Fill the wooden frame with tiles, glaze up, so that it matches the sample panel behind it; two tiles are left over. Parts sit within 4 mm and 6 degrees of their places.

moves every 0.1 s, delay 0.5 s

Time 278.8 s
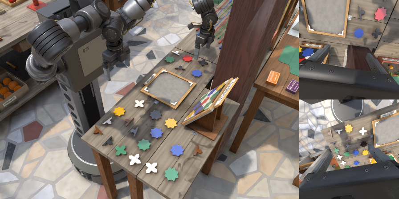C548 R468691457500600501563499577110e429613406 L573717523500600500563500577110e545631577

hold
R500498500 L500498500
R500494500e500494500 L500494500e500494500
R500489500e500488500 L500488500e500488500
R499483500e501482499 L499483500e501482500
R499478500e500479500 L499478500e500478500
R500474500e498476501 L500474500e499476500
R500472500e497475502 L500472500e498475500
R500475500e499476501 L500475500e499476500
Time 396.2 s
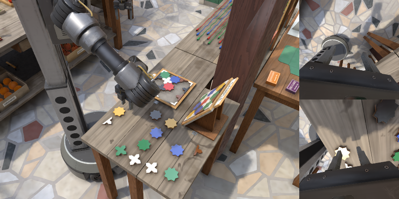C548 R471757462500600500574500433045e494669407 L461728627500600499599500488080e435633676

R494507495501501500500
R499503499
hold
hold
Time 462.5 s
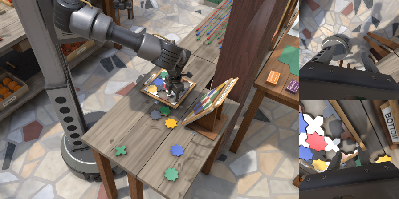C548 R534761483500600500553500415048e518652439 L461728627500600500599500488080e435633676

R485490472496499507500
R481495466495499509500
R481500466494499510500
R484504472495499509500
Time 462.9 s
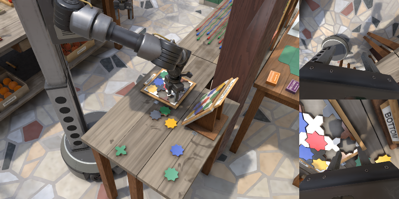C548 R533760482499600500553500415048e518652439 L461728628500600499599500488080e435633676

R489508481496499506500
R494507489498500503500
R497504495499500502500
hold
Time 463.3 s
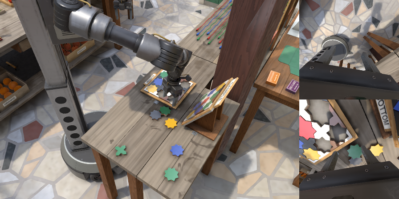C548 R527757471489599494554501416072e518649434 L461728627500600500599500488080e435633676

hold
hold
R500508501499501500500
R499516501498503500500
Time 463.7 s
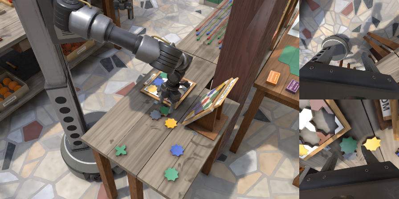C548 R523760464481598489554501416072e517650432 L461728628500600499599500489080e435633676

R498519501
R500515500
R500510500
R500505500
hold
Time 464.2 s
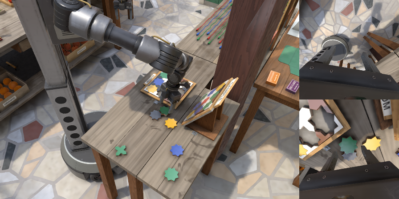C548 R523761464481597489554501416072e517651433 L461728628500600500599500488080e435633676

hold
R500500500500500500476
hold
hold
